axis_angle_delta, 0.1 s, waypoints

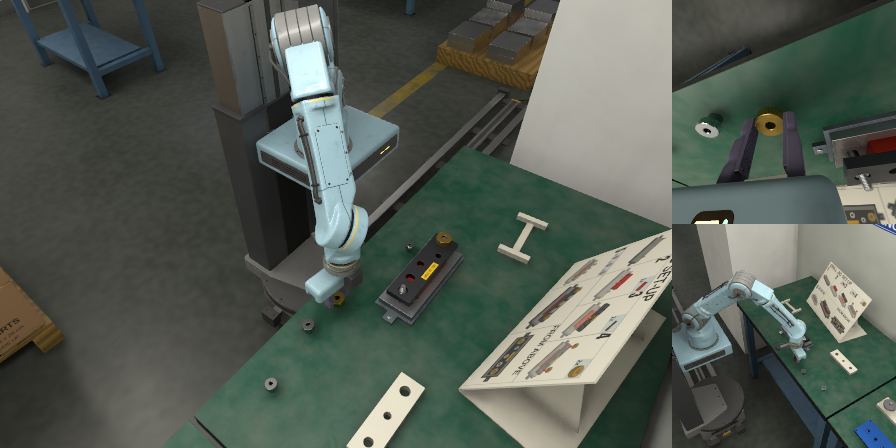R 431 -380 856, 0 -1 -100, 12 99 -1, 29. Base. Camera 787 -809 1630, -45 53 -72, 78 63 -2

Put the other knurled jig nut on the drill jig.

position: 0.7 0.5 1.1; rotation: 0.00 0.00 1.00 10.5; gripper: 0.0
base: 0.0 0.0 0.0
